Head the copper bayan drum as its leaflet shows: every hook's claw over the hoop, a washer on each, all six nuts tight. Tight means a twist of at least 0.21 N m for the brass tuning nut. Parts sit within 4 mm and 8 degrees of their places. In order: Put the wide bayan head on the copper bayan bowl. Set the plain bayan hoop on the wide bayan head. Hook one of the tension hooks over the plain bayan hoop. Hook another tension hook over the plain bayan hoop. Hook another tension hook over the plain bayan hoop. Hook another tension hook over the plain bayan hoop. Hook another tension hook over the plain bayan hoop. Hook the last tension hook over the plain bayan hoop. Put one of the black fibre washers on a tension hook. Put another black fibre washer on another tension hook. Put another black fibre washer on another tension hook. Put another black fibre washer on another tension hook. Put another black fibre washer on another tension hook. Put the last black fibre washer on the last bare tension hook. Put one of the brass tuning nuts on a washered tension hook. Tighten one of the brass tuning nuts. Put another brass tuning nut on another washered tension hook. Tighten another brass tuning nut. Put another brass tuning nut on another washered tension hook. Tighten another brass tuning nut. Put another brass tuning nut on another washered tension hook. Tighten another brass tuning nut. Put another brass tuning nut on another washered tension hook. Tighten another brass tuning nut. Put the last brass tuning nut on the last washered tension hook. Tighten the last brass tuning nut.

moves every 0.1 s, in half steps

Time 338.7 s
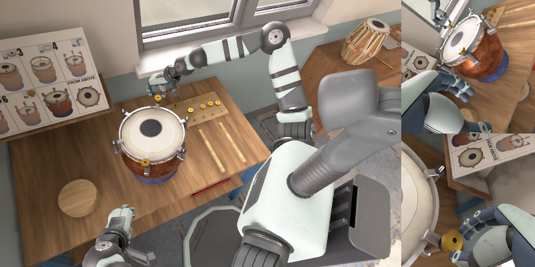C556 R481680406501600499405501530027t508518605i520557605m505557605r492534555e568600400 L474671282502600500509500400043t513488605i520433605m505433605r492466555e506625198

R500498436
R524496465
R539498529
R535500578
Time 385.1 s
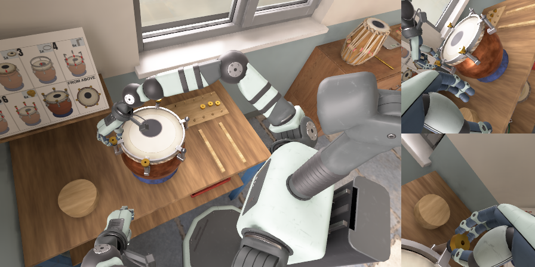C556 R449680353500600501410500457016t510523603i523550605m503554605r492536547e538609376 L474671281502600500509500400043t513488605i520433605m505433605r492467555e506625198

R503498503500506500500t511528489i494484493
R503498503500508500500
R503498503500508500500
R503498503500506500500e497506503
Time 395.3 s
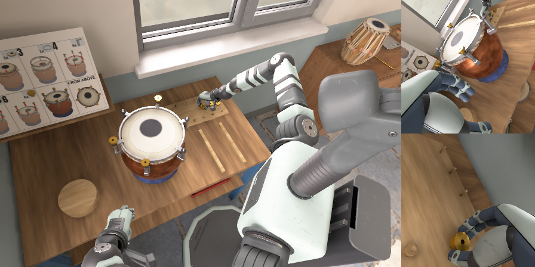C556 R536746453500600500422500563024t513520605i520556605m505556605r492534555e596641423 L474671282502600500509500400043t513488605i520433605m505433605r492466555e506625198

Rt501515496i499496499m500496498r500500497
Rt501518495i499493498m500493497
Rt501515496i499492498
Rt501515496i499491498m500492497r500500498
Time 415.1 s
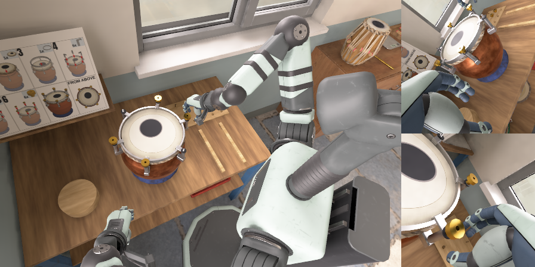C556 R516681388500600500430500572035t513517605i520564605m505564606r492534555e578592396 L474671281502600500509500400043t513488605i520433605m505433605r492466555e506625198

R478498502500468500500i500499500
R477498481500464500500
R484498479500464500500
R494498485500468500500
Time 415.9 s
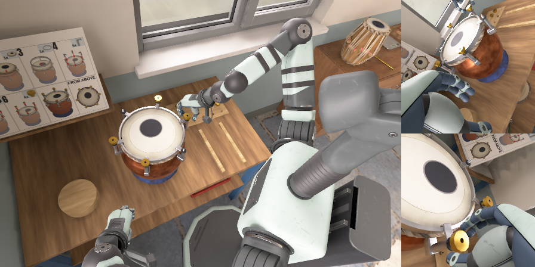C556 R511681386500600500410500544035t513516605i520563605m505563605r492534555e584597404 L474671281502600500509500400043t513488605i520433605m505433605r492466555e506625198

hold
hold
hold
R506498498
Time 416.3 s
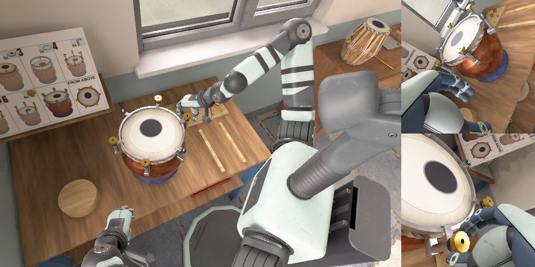C556 R511681385500600500410500544035t513516605i520563605m505563605r492534555e584597404 L474671281502600500509500400043t513488605i520433605m505433605r492466555e506625198

hold
hold
hold
R500500500t500502500
Rt500507499i500497500m500497500r500500499
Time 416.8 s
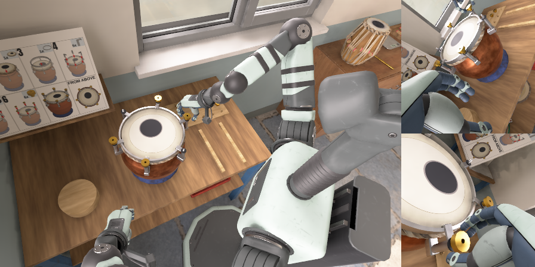C556 R511681385500600500410500544034t513516605i520563605m505563605r492534555e584597404 L474671281502600500509500400043t513488605i520433605m505433605r492466555e506625198

R501498502t500501500i500499500m500499500r500500501
Rt500503500i500496500m500496500r500500501
Rt500503500i500495500m500495500
hold
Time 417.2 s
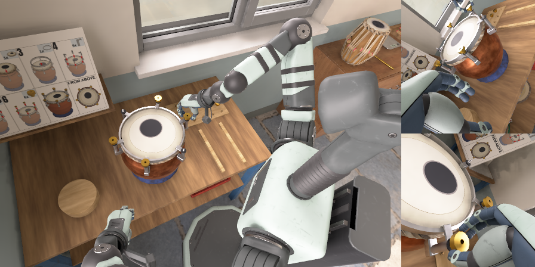C556 R511681385500600500410500544026t513520604i520558605m505559605r492534556e584597404 L474671281502600500509500400043t513488605i520433605m505433605r492466555e506625198

Rt500499500i500495500m500495500r500500499
Ri500495500m500495500
R502500499i500495500
Ri499500500
Rt501513497i499495498m500496498r500500499
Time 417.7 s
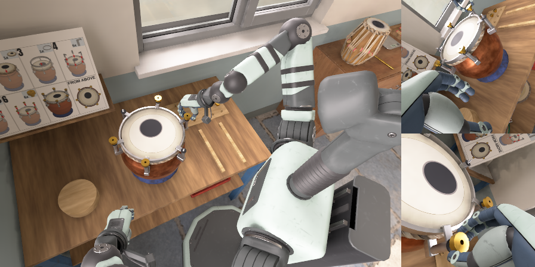C556 R511681385500600500410500544024t513518604i520555606m505554605r492534555e583597404 L474671281502600500509500400043t513488605i520433605m505433605r492466555e506625198

Rt502524493i498489496m500491496r500500497
Rt503531488i498484494m499486493
Rt503528489
Rt504525491i498485495m499487494r500500498
Rt504521494i498487496m500489496r500500498
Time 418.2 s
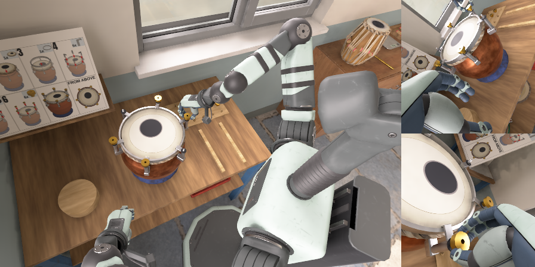C556 R511681385500600500410500544019t511522604i520554605m504553605r492534552e583597404 L474671281502600500509500400043t513488605i520433605m505433605r492467555e506625198

R502498499500512500500t504524492i498486495m501488495r500500498e484498496
R502498499500524500500t504520493i498488496m501490496r500500498
R502498499500528500500t504523492i498487496m500488495r500500498
R502498499500530500500t506526490i497486495m499487494r500501498
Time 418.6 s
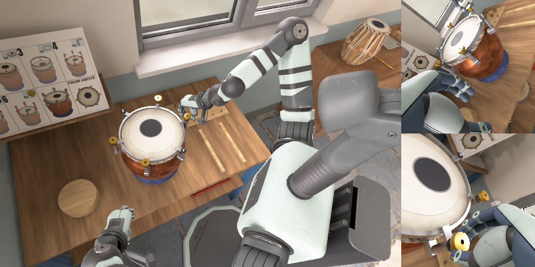C556 R511681385501600500419501558019t509522604i521553605m505554605r492534549e579595400 L474671281502600500509500400043t513488605i520433605m505433605r492466555e506625198

R504498499500532500500t507529488i497484494m499485493r500501498
R504498501501528502500t509529488i497485494
R504498501500520500500r500501499
R504498501500512500500
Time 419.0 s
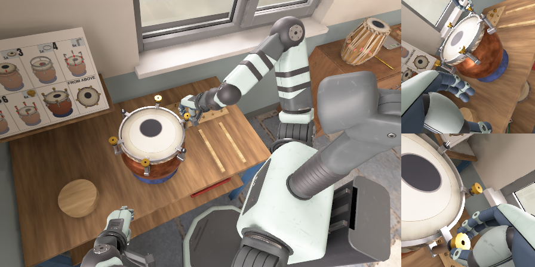C556 R511681385500600500430500572018t513523604i520552605m506555605r492535548e573591394 L474671281502600500509500400043t513488605i520433605m505433605r492466555e506625198

R505500503500508500500
R505498503500506500500
R505498503500506500500
R505498503500506500500
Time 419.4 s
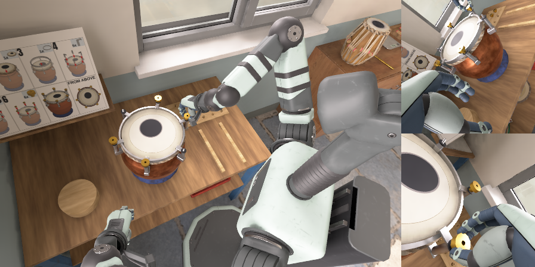C556 R511681385500600500433500575018t513523604i520552605m506555605r492536547e572591393 L474671281502600500509500400043t513488605i520433605m505433605r492466555e506625198

R507498502500506500500
R507498502500506500500
R507498502500506500500i497486495m499483492r500501499
R507498502500506500500
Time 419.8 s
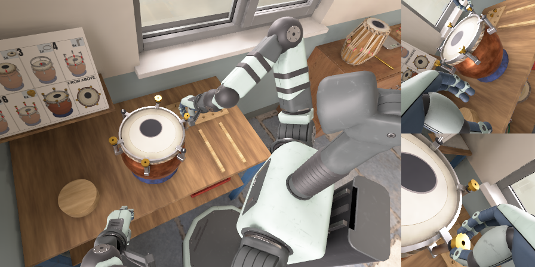C556 R511681385500600500436500577018t512523604i520552605m506555605r492536547e571590391 L474671281502600500509500400043t513488605i520433605m505433605r492466555e506625198

R507500502500506500500
R507500502500508500500
R507498502501512498500
R507498502499514498500
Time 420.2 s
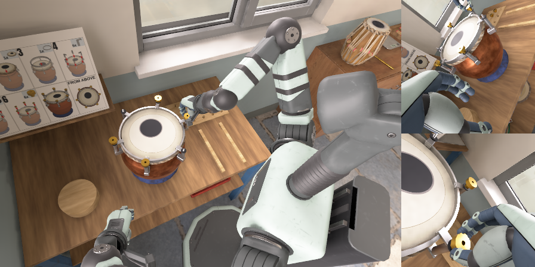C556 R511681385500600500442500581018t512523604i520552605m507555605r492537546e569590389 L474671281502600500509500400043t513488605i520433605m505433605r492466555e506625198

R507500502500516500500
R507500502500518500500t508528489
R507498502500518500500
R507498502500516500500
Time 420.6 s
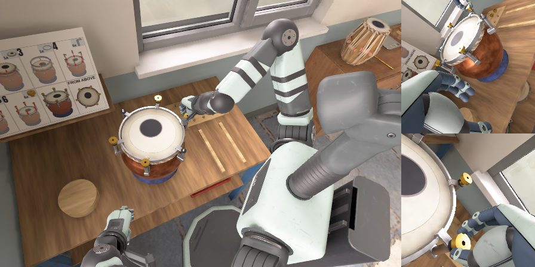C556 R511681385500600500452500588018t512523604i520552605m507555605r492537546e566589386 L474671281502600500509500400043t513488605i520433605m505433605r492466555e506625198

R507500502499512498500
R509500502499510498500
R509500502500508500500t508528488i498487495m497482491
R509500502500506500500
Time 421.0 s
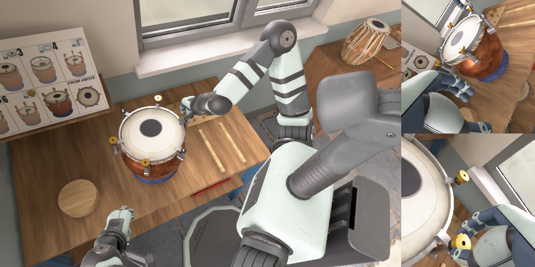C556 R511681385500600500457500590018t513523604i521552605m506555605r492537546e564589384 L474671281502600500509500400043t513488605i520433605m505433605r492466555e506625198

R509498502500506500500
R507500502499506498500e495496487
R507500502499506498500
R509498502500506500500
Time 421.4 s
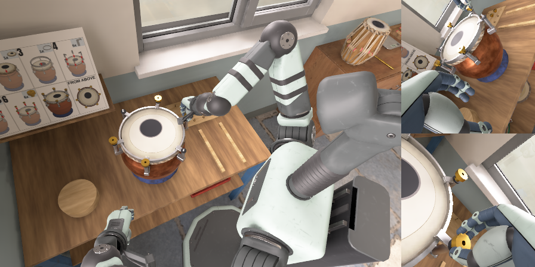C556 R511681385500600500460500592018t514523604i521552605m505555605r492537546e564588382 L474671281502600500509500400043t513488605i520433605m505433605r492466555e506625198

R509500502500508500500
R509500502499508498500
R509498502499506498500e493496487
R509498502500506500500e495496487
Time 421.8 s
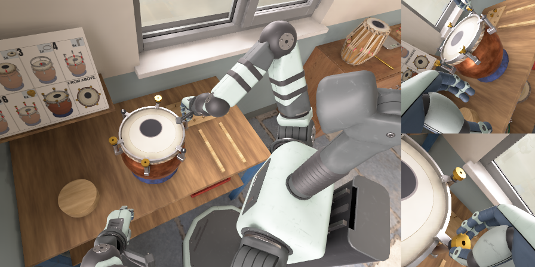C556 R511681385500600500464500593018t514523604i521552605m505555605r492537546e563588381 L474671281502600500509500400043t513488605i520433605m505433605r492466555e506625198

R509500502500508500500
R509500502499508498500
R509498502499506498500
R509498502500506500500
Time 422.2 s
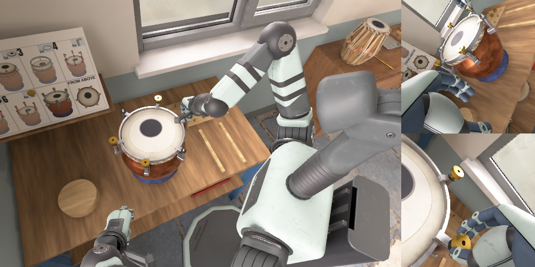C556 R511681385500600500468500595018t514523604i521551605m505555605r492537546e562587380 L474671281502600500509500400043t513488605i520433605m505433605r492466555e506625198

R504498501500500500500
hold
hold
hold
hold
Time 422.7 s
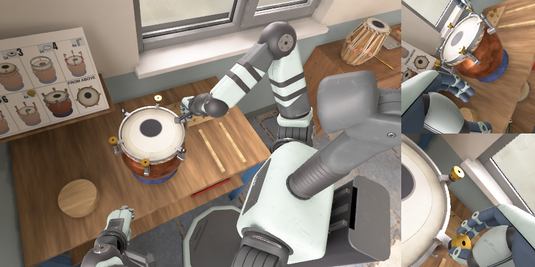C556 R511681385500600500467500594018t514523604i521551605m505555605r492537546e562587379 L474671281502600500509500400043t513488605i520433605m505433605r492466555e506625198

Rt505526490m499483492
Rt503513496i498494498m499491497
Rt500499500i500501500m500499500
Rm500501500
hold
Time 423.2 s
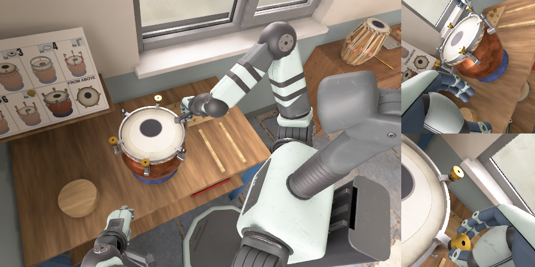C556 R511680385500600500468500595022t513521604i521553605m505557606r492537546e562587379 L474671281502600500509500400043t513488605i520433605m505433605r492467555e506625198

Rt501500500i500501500m500500499
Rt501499500m500501500
Rt500495500i500505500m500505500r500500501
Rt499492500i500511500m500509500r500499504
Rt499495500i499512499m500506499r500497505
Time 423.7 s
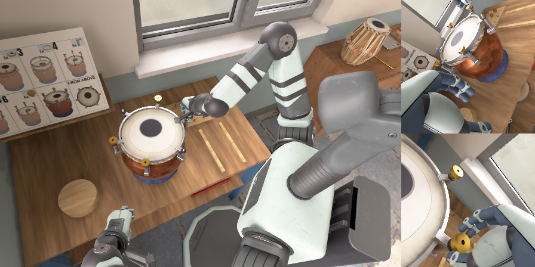C556 R511680385500600500468500595034t513516604i521561605m505564606r492536549e562587379 L474671281502600500509500400043t513488605i520433605m505433605r492466555e506625198

Ri499506500m500502500r500498505
Ri499501500m500499500r500499505
Rr500500504
R504500501500490500500
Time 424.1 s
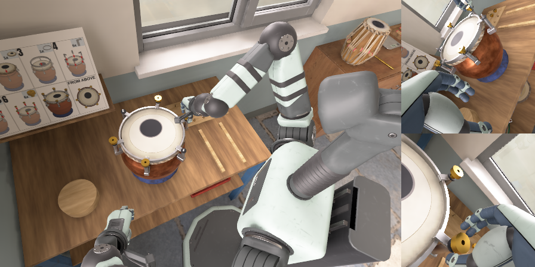C556 R511681385500600500467500594037t513514604i520564605m505564605r492534554e562587379 L474671281502600500509500400043t513488605i520433605m505433605r492466555e506625198

R504500501500476500500i500499500
R504498501500460500500
R504498501501448502500
R505500503501444502500
